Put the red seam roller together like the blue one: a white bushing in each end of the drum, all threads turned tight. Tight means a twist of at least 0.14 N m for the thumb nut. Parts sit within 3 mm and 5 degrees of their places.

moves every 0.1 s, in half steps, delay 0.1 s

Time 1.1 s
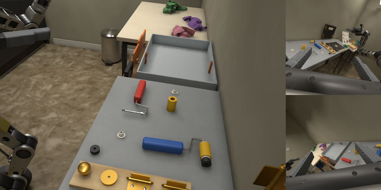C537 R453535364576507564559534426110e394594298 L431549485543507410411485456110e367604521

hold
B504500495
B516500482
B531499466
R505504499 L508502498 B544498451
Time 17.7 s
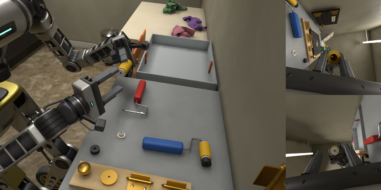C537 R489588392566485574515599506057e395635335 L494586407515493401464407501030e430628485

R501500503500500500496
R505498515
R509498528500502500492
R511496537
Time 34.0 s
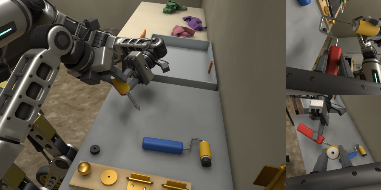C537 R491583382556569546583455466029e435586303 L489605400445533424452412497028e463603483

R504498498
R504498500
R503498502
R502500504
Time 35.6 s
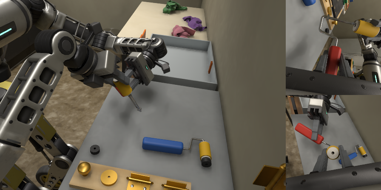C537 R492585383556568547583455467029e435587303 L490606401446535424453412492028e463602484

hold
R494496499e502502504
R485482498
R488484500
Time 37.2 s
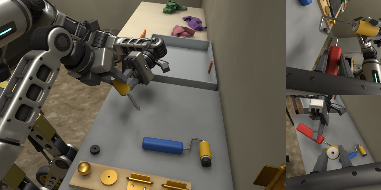C537 R491584382556569547583455466029e435587303 L489605400445534424452412496028e463603483

R506510501
R504514500
R507516500
R506518501
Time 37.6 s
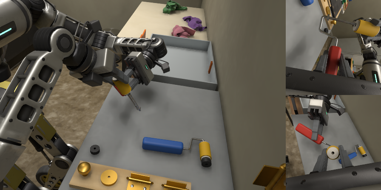C537 R492584383556569547583455466029e435587303 L490605400445534424453412494028e463603483

R506518501
R504516500
hold
hold
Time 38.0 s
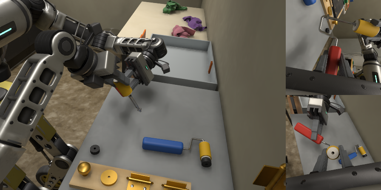C537 R493586383556568547583455466029e435588303 L490606401446535424453412492028e463602484

hold
R496494500
R489480498
R492482498
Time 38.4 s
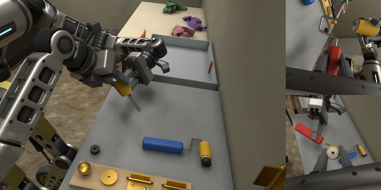C537 R492584382556569546583455466029e435587303 L489605400445534424453412495028e463602483

hold
R500500500
R500504500
R503502499
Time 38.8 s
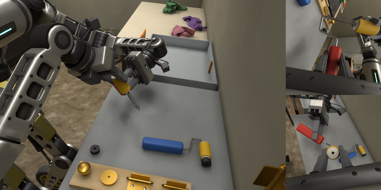C537 R491583382556569546583455466029e436586303 L489604400444533424452412497028e463603483

R506500501
R502500504
R498504503
R498504499
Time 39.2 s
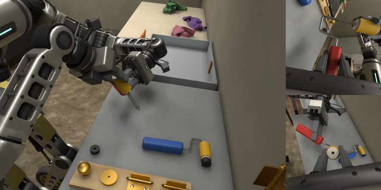C537 R492583383556569546583455466029e436586303 L489605400444533424452412497028e463603483

R500502496
R503502499
R502502504
R503504506
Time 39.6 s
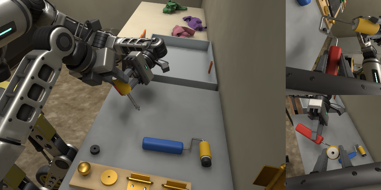C537 R492584382556569546583455466029e435586303 L489604400444533424452412497028e463603483

R503508502
R504510500
R503510499
R503510499
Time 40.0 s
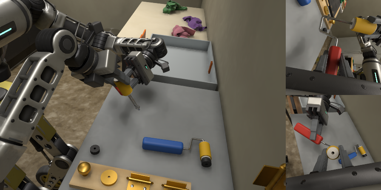C537 R493585383556569546583455466029e435587304 L489605400444533424452412497028e463603483

R504510500
R503508499
hold
hold
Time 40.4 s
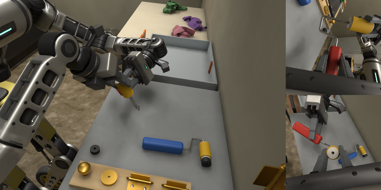C537 R494587383556569546583455466029e435588303 L489605400444533424452412497028e463603483

R504510500
R509518501
R511520502
R511520502
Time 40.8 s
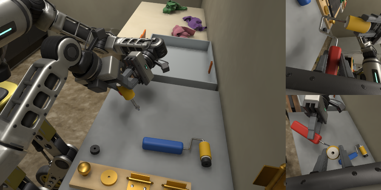C537 R495589383556569546583455466029e434589303 L489605400444533424452412497028e463603483

R509516501
R504512500
R504510500
R504510500
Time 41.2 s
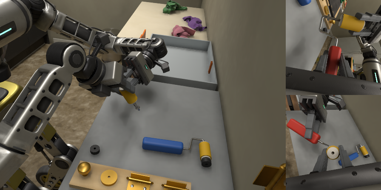C537 R497592383556569546583455466029e434591304 L489605400444534424452412496028e463603483

R503508499
hold
hold
R502504501495502501500
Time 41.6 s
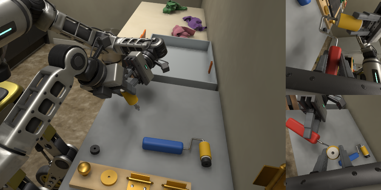C537 R497593383556569546583455466029e434591304 L489605400444534424452412497028e463603483

R503506502492504502500
R502504501496502495500
R498504499503498490500
R499504497508496493500
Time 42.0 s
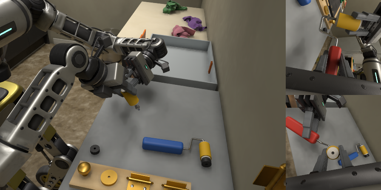C537 R498594383557569544582453467029e435591305 L489605400444534424451413497028e463603483

R502502497511494502500
R503502499506496510500
R503502499496502514500
R502500501490506506500
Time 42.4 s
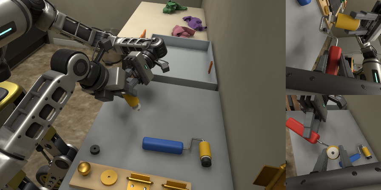C537 R498595383554569549584458467029e433592303 L489605400444534424452412497028e463602483

R501502503489506496500
R502506501497502494500
R503506499505498496500
hold
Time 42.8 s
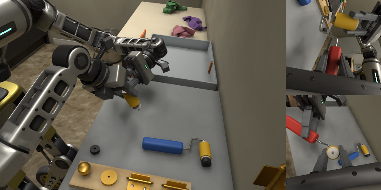C537 R498595383556570544583455466029e435591305 L489605400444533424452412497028e463603483

R501502498503498499500
hold
hold
R501504498
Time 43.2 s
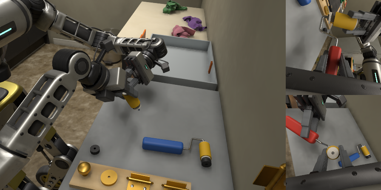C537 R499596383556569546583455467029e433592304 L489605400444533424452412497028e463603483

R504510500
R507512500
R507512500
R504510500
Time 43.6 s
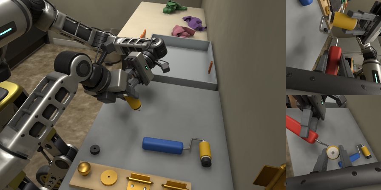C537 R500597383556569547583455467029e433593304 L490605400445534424452412495028e463602483

R503508499
hold
hold
R497498498
R494492499498500499500
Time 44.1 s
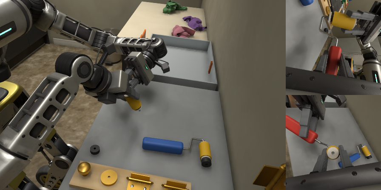C537 R500598383556569547583455467029e433593304 L490605400445534424453412495028e463602483

R494496499498502492500
R497502501500502488500
R501504498505496503500
R505500499508494518500
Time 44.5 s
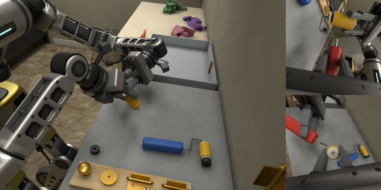C537 R499597383559567546581452466029e432593304 L489605400444535424451413496028e463602483

R504502500496502511500
R500502504485510494500
R497504501497502489500
R499504495515490495500
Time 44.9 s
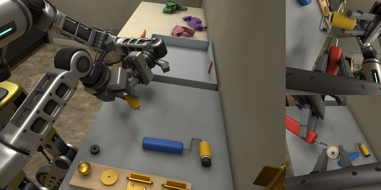C537 R499597383557570543582454466029e434591305 L489605400444533424452412497028e463603483

R502504497507496508500
R505500503489506515500
R501504505489506498500
R497508501499500481500
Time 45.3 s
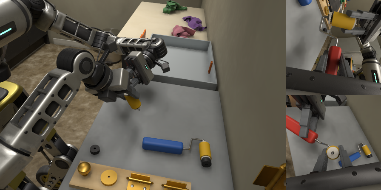C537 R500597383554571544584457467029e435591305 L490604401445532423453412497028e463603483

R499506495509496496500
R505502496512492516500
R504504500505496515500
R503504499499502502500
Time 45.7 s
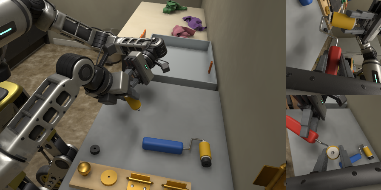C537 R500597383554568549584458467029e432592303 L489605400445534424453412495028e463602483

R500504500496504495500
R502506501494504494500
R502506501495502497500
hold
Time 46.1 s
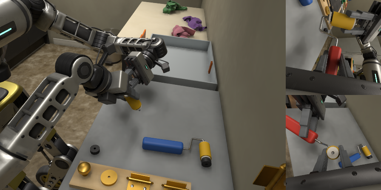C537 R500598383556569547583456466029e433592304 L490605400445534424452412495028e463602483

hold
R498500499
R496494500
R497496498503498502500
R501500498508496507500
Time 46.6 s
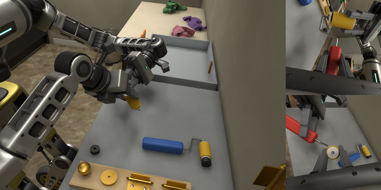C537 R499597383556569546583455467029e433592304 L489604400445533424452412496028e463603483

R503502499500500507500
R501500503490506506500
R500502504488506497500
R496504502492504486500
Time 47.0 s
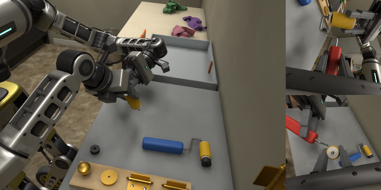C537 R500597383554571546584458466029e435591305 L489604400444533424453412497028e463603483

R497504498502498485500
R499502497512494491500
R502502497512492503500
R503500499506494513500
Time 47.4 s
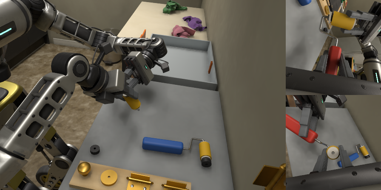C537 R499597383558567547581452466029e432592303 L489605400445535424451413496028e463602483

R503500502496502514500
R503500502488508509500
R499502502488506497500
R497504501493504489500
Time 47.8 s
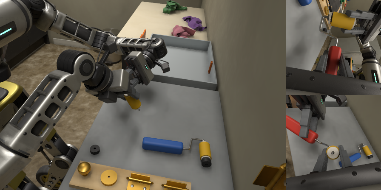C537 R500597383554571545584458467029e435590304 L489604400444533423453412497028e463603483

R497506498504500486500
R499504497510494490500
R502502497511492502500
R504500498509494512500
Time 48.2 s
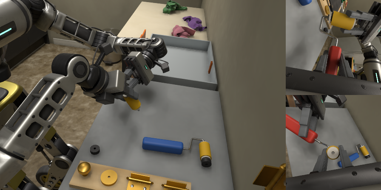C537 R499598383558567547581452466029e432592303 L489605400445535424451413496028e463602483

R503502499503498511500
R502502501496502502500
R502504501494504499500
R502506501495504497500
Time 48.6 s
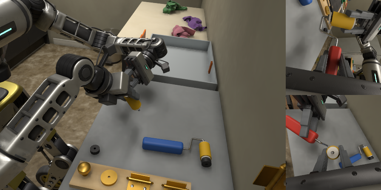C537 R500597383554568549584457467029e433592303 L489605400445534424453412495028e463602483

hold
hold
hold
R501504498497500501519
hold
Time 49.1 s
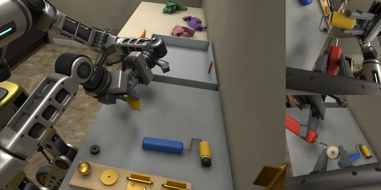C537 R500598383556568547583455466029e433591303 L489605400445534424452412495028e463602483

R502502501
hold
R495490501
R484474500497498501500
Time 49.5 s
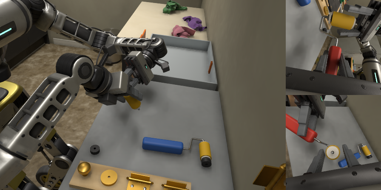C537 R500598383556569546583455467048e433591303 L489604400444533424452412497028e463603483

R472458496495496501504
R463448492494492503500
R455462486487486506500
R457490475482480508500
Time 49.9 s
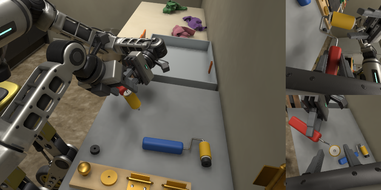C537 R495590382553571546585455471052e434587302 L489604400444533424452412497028e463603483

R458512469478474510500
R462522466477474512500
R465526468477474512500
R470530471477474512500
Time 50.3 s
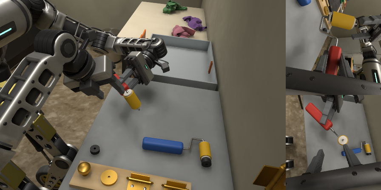C537 R485591376540581542591459493052e433582298 L489604400444533424452412497028e463603483

R476534474478474510500
R482538476478476510500
R486540476475476511500
R488540477475474511500
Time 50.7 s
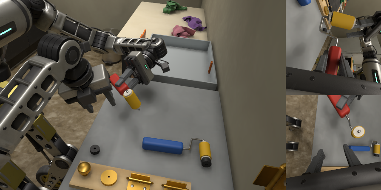C537 R480598370526591534593467517052e431581297 L489605400445533424452412497028e463603483

R488540477477474512500
R491542476478476510500
R490542478476476509500
R490542478475474511500
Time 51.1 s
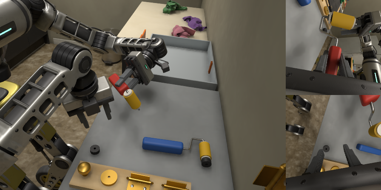C537 R477607365513597521590480539052e433580298 L489604400445533424452412497028e463603483

R491544479478476510500e509486505
R493546480481478510500e506486501
R495548485484482507500e504502505
R498548492488488505500e503512506
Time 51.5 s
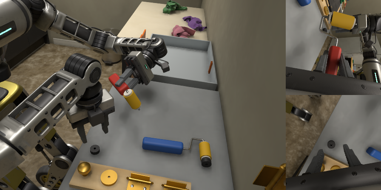C537 R476616361503600507583493556052e435579299 L489604400445533424452412497028e463603483

R498536496
R498516499
R500504500500500500500
hold
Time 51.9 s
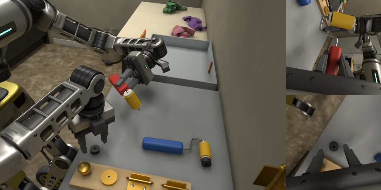C537 R475624359500600500579500562052e435581300 L489605400444533424452412497028e463603483

hold
R499512502500500500497
R501524503500500500493
R501530503
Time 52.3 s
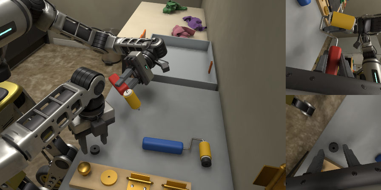C537 R475626359500600500578500562045e435581300 L489604400445533424452412497028e463603483

R500528500
R500516500
hold
R500500500
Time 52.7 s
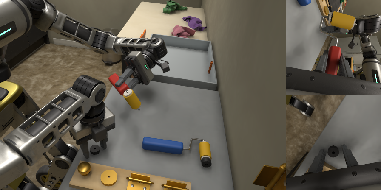C537 R475631360500600500578500562045e434584301 L489604400445533424452412497028e463603483

R500500500500500500476
hold
hold
hold
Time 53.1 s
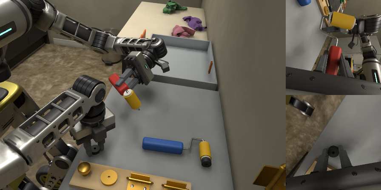C537 R475631360500600500578500562027e434584301 L489604400445533424452412497028e463603483

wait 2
R500484500498494496490
R503466499497486494500
R504452500495480493500
R505444503493476492500
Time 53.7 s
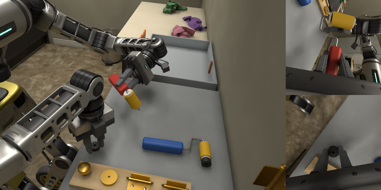C537 R475628360502600499575499566027e435582300 L489604400444533424452412497028e463603483

R508440509493470489500
R510440510494468487500e514450504
R512442511494468487500e512444503
R514442512493468489500e514450508 L500500500
